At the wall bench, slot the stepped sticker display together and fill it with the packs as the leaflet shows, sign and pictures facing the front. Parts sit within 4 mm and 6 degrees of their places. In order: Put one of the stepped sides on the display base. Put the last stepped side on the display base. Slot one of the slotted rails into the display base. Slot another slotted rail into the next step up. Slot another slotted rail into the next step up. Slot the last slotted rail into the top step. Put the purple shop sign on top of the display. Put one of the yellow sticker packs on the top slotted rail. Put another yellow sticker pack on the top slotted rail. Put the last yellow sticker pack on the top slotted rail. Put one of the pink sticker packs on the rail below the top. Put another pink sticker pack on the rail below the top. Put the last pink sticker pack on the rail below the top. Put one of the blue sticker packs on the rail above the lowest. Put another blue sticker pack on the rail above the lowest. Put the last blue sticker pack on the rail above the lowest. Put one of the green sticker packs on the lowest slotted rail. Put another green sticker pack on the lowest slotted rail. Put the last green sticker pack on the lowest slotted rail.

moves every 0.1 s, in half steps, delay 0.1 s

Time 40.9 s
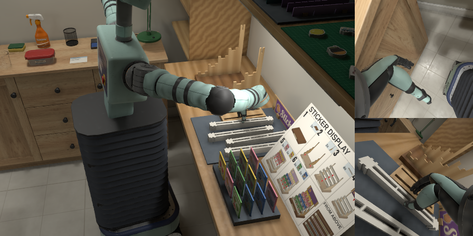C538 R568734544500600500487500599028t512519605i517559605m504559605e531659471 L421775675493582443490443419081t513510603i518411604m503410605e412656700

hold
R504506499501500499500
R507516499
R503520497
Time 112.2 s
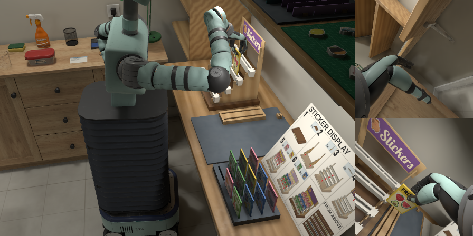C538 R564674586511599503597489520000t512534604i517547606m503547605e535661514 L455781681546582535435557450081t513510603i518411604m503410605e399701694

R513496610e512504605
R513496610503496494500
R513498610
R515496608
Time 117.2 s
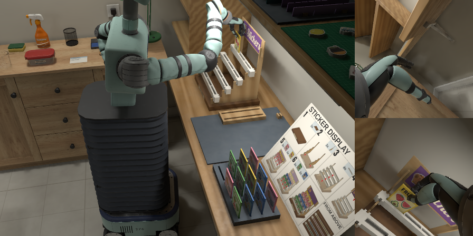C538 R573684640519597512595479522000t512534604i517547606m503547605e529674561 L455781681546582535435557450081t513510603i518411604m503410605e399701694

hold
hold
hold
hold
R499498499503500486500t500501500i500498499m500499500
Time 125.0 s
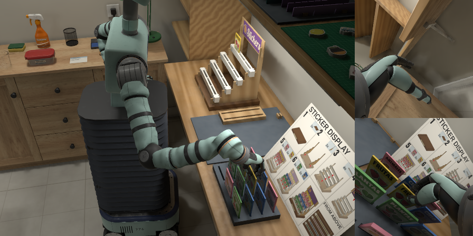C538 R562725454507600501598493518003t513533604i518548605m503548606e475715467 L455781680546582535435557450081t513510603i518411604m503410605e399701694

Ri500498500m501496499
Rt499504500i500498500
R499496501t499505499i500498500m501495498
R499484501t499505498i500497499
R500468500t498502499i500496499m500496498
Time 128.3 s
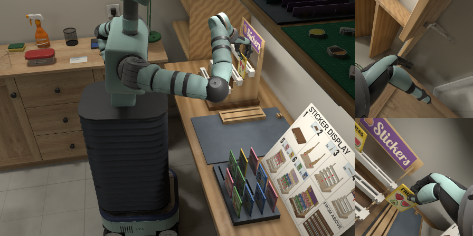C538 R569677578513599504597487522000t512535604i518548606m504548606e532669501 L455781681545582535435557450081t513510603i518411604m503410605e399701694

R515486611e521488606
R516486610e512488605
R516486607e504486605
R515490603e497488600
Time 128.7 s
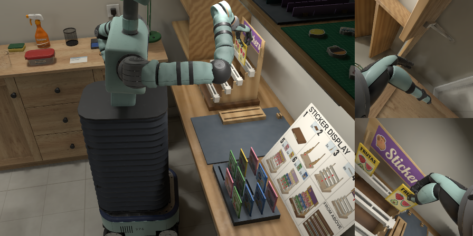C538 R573674605513599504597487522000t512535604i518548606m504548606e536664530 L455781681546582535435557450081t513510603i518411604m503410605e399701694

R513494586
R510500564
R505508536
R501514513
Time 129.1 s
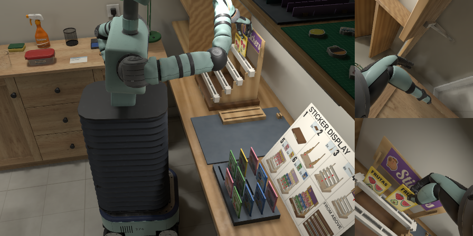C538 R576674619513599504597487522000t512535604i518548606m504548606e535662543 L455781681546582535435557450081t513510603i518411604m503410605e399701694

R497510500
R496502498
R497498500500500497500
hold
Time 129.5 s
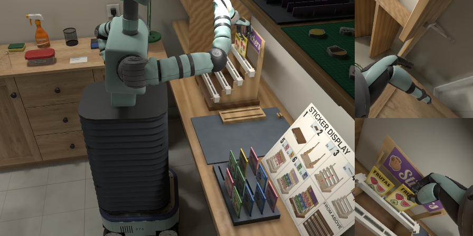C538 R576677620514599504597486522000t512535604i518548606m504548606e535663544 L455781681546582535435557450081t513510603i518411604m503410605e399701694

hold
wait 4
R497496497
R497496494
hold
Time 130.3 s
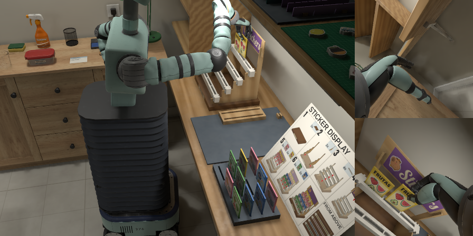C538 R576677620515599504596485522000t512535604i518548606m504548606e535663544 L455781681546582535435557450081t513510603i518411604m503410605e399701694

hold
hold
Re498518510
Re495544524
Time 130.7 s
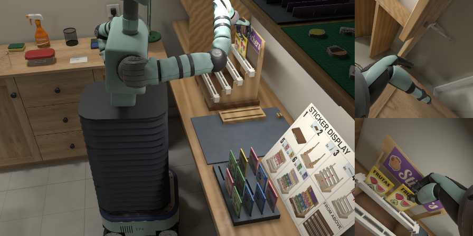C538 R576676620515599504596485522000t512535604i518548606m504548606e535665544 L455781681546582535435557450081t513510603i518411604m503410605e399701694

Re490560534
Re485562540
Re480558546
Re481544539
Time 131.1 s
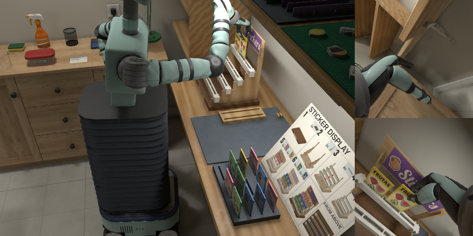C538 R576676620514599505596485522000t512535604i518548606m504548606e533675550 L455781681546582535435557450081t513510603i518411604m503410605e399701694

hold
hold
hold
hold
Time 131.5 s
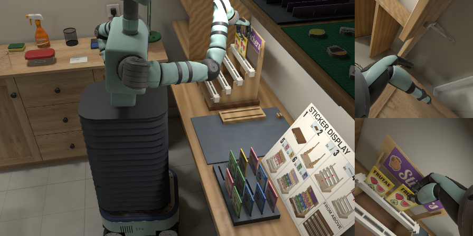C538 R576677620514599504596485522000t512535604i518548606m504548606e530680555 L455781681546582535435557450081t513510603i518411604m503410605e399701694

R497500497501504499500
R496502498503506497500e500500494
R496502498504508496500e503496492
R497502497503508497500
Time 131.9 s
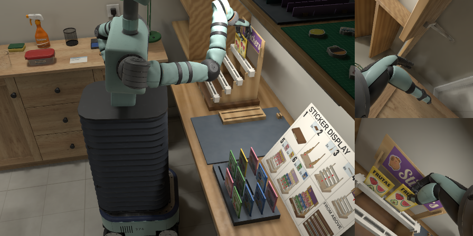C538 R576677620516598505597483517000t512535604i518548606m504548606e531680554 L455781681546582535435557450081t513510603i518411604m503410605e399701694

R499504499501504499500e505496490
R499504499e506492486
R497512497e505498487
R497520497e503502486
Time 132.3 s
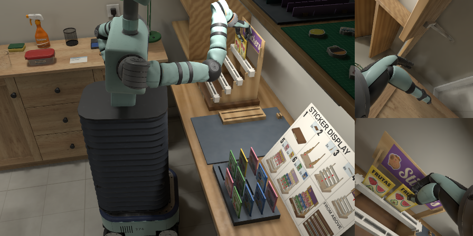C538 R576680620517598506597482516000t512535604i518548606m504548606e532680551 L455781681546582535435557450081t513510603i518411604m503410605e399701694

R499522499e503502486
R500518497e503502489
R500510497e502502493
hold
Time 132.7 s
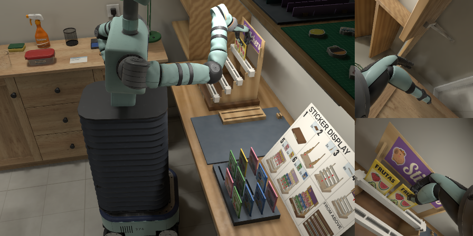C538 R576684620517598506597482516000t512535604i518548606m504548606e532680549 L455781681546582535435557450081t513510603i518411604m503410605e399701694

hold
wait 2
R499498499503500486500t499500500i500498500m500499500e505498485
R501498499505500476500t500501500i500499500m500499500e508494471
R500498497504500483500t500499500i500501500m500501500
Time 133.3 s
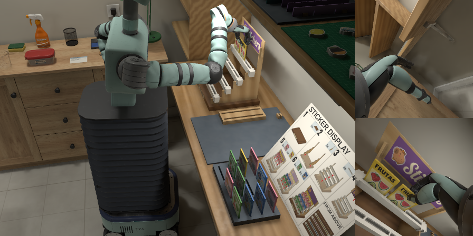C538 R577684620521597507596478515001t512535604i519548606m504549606e533680547 L455781681546582535435557450081t513510603i518411604m503410605e399701694

Rt500499500i500502500m500502500
Rt500498500i500503500m500503500
R499494499t500497500i500503500m500503500
R499484499t500496500m500501500e504478496
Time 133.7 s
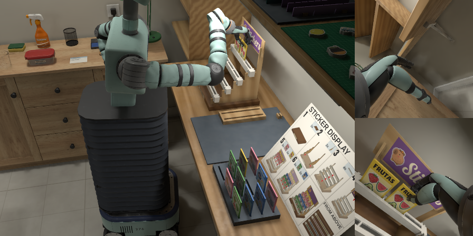C538 R577684620528596508594471515005t512533605i519550606m504551606e534680545 L455781681546582535435557450081t513510603i518411604m503410605e399701694

R497472497i499500499m500499499e508460490
R495462491e505468490
R494462478e503480489
R489478453t501499500i500499500e506500462
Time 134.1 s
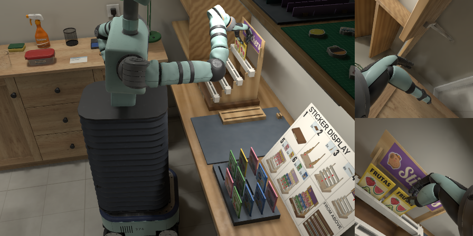C538 R577679619528596508594471515009t512529605i518551605m504551605e535673543 L455781681546582535435557450081t513510603i518411604m503410605e399701694

R485494424
R483502404
R482508394
R482512392498500504500
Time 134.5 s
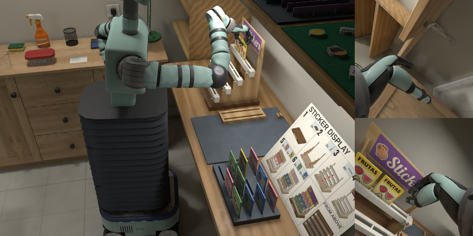C538 R575678605529595509594470515009t513529605i518550606m504551605e536676531 L455781681546582535435557450081t513510603i518411604m503410605e399701694

R482514392497500508500
R481514393495500510500
R484516393495500513500
R485518392495500515500
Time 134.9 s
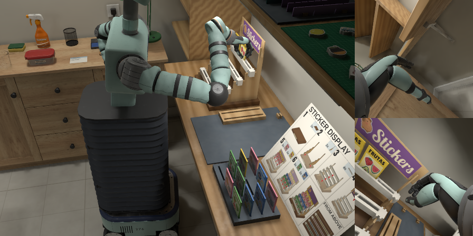C538 R571681579524597507595475516009t513529605i518550606m504551605e531682505 L455781681546582535435557450081t513510603i518411604m503410605e399701694

R484520393495500515500e461514413
R484520393495500515500e456518419
R486522393495500515500e447516421
R488524395495500513500e441516424
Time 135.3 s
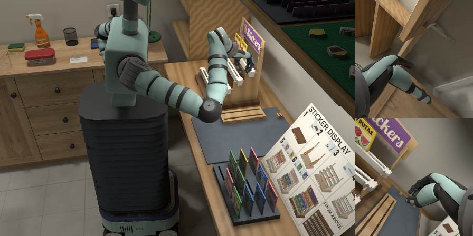C538 R568686558515599505597484517009t513529605i518550606m504551605e525685490 L455781681546582535435557450081t513510603i518411604m503410605e399701694

R485526395495500513500e437520431
R485526395e431526436
R486526396e425532441
R486530396e420540451
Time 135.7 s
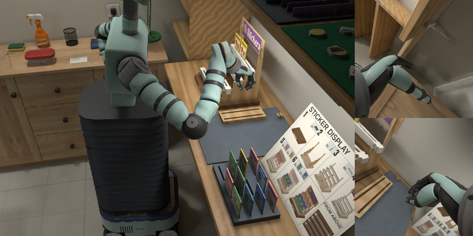C538 R564693533507600503598493518009t513529605i518550606m504551605e506692471 L455781681546582535435557450081t513510603i518411604m503410605e399701694

R486530396e421540461
R486530399e424540470
R486534399e427542480
R489534399e433540488
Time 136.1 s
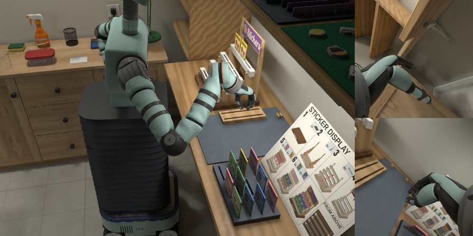C538 R562699513507600503598493518009t513529605i518550606m504551605e493699465 L455781680546582535435557450081t513510603i518411604m503410605e399701694

R490534398e439540496
R489536399e448538502
R489538402e456534505
R490542412e464532508
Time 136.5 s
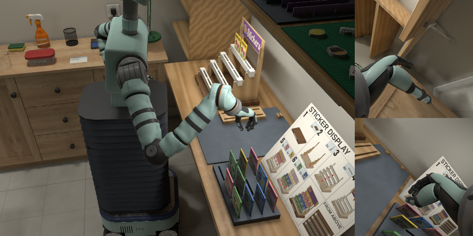C538 R560707490507600503598493518009t513529605i518550606m504551605e479708464 L455781680546582535435557450081t513510603i518411604m503410605e399701694

R492544429e474530513
R496538460
R498530486
R499516499
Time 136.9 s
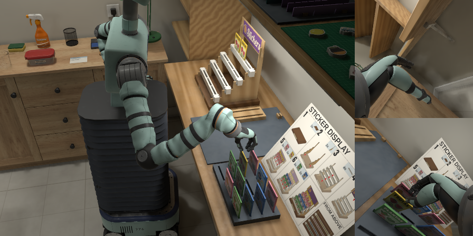C538 R558716475507600503598493518009t513529605i518550606m504551605e473715466 L455781680546582535435557450081t513510603i518411604m503410605e399701694

hold
hold
hold
hold
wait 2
